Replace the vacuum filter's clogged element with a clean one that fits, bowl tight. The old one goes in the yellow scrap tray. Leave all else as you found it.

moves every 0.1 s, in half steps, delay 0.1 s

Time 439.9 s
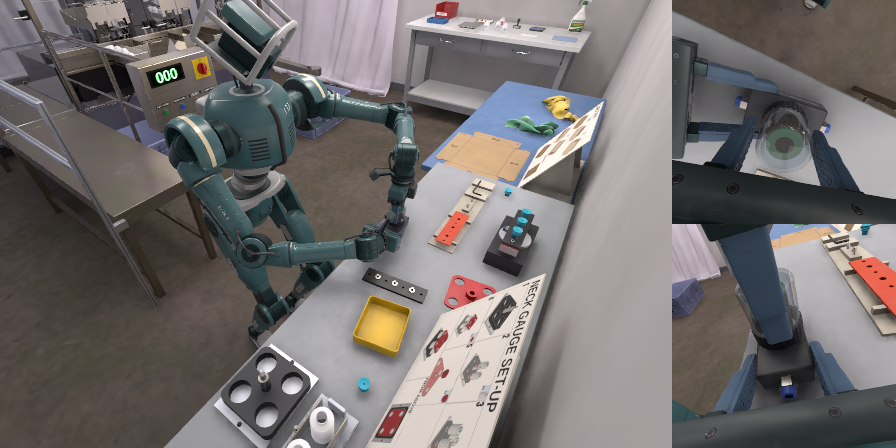C540 R545680456547541578586500449056e444662415 L546671461500600500545500589060e554621536

L500500500500500500480
hold
L500500500
hold
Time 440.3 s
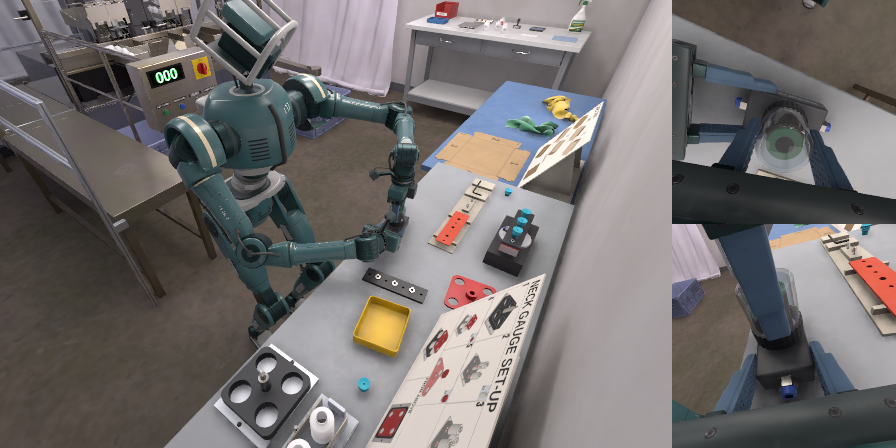C540 R545680456547541578586500449056e444662415 L546671461500600499545500589051e554621536

L500500500500492500500
L500500500500454500500
L500500500500412500500
L500500500500392500500e500500500
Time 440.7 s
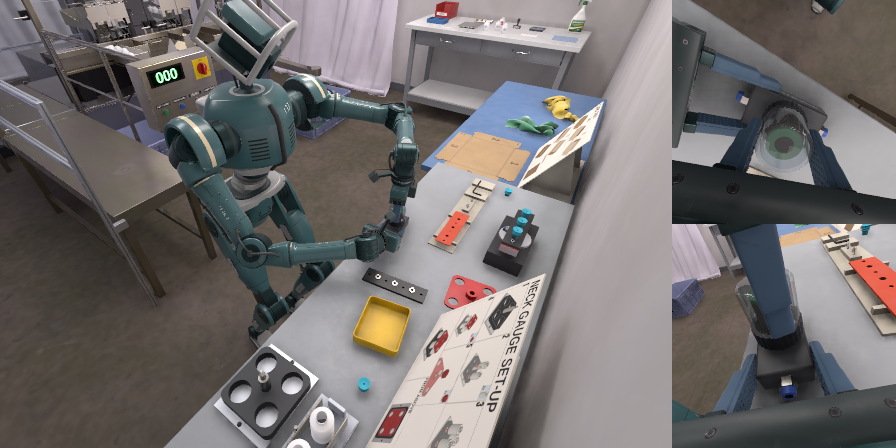C540 R545680456547541578586500449056e444662415 L546671461500600500524500597051e554622536

L500500500500388500500
L500500500500386498500
L500500498500386498500
L500500498500388498500
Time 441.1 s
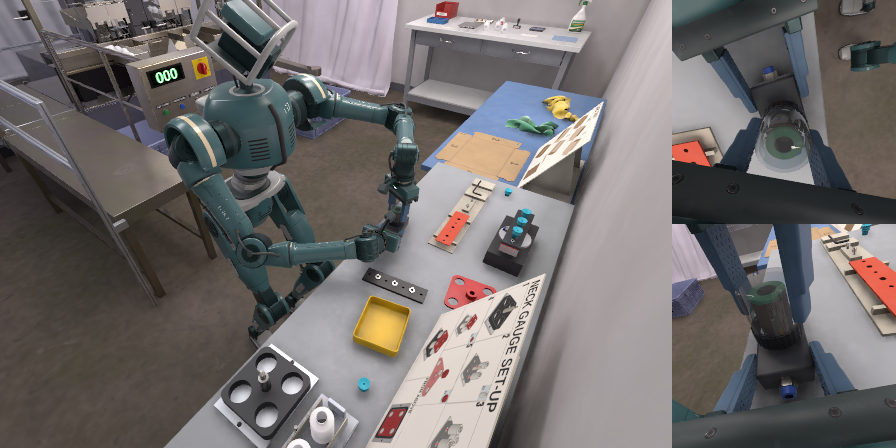C540 R545680456547541578586500449056e444662415 L546671461500600500436500577051e553623536

L500500498500388498500
L500500500500386498500
L502500500500386498500
L502500500500388498500
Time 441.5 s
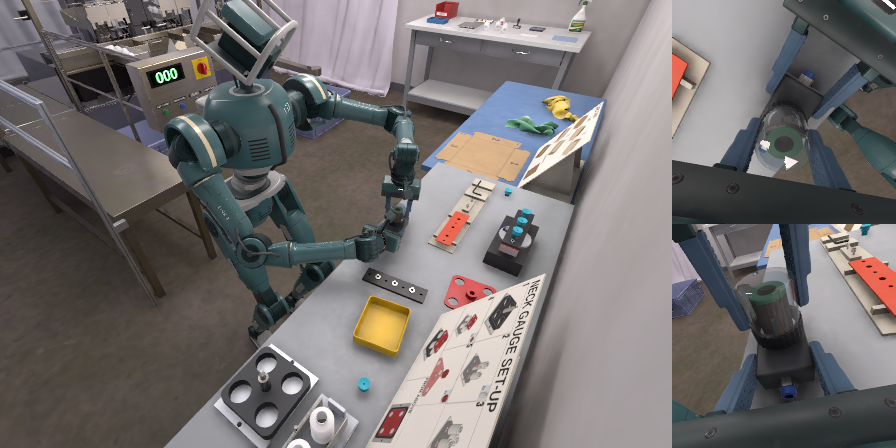C540 R545680456547541578586500449056e444662415 L546671461500600500401500514051e553624536

L502500500501388498500
L502500500501386498500
L502500500501386498500
L502500500501388498500
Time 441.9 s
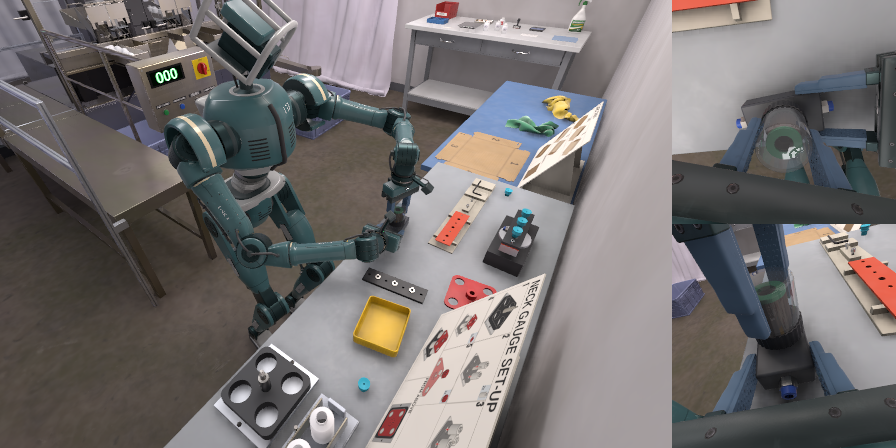C540 R545680455547541578586500449056e444662415 L546671461499600500423499436051e553626535

L502500500501386498500
L502500500501386498500
L502502501501388498500
L502502501502388500500
